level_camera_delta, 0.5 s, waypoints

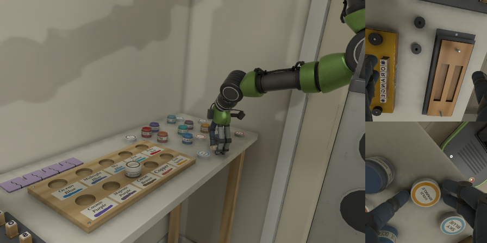R 148 362 861, 0 100 -1, 30 -1 -95, 46, tips 0 -32 145, 12 31 147, -12 31 147. L -459 260 158, 10 99 3, 86 -7 -50, 126, tips 0 75 145, 12 -74 147, -12 -74 147. Base. Camera 378, 3 31 95, 100 -8 0

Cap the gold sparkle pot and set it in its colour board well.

R500502500499500500477t500507501i500492500m500492500 L500500500 B500500500
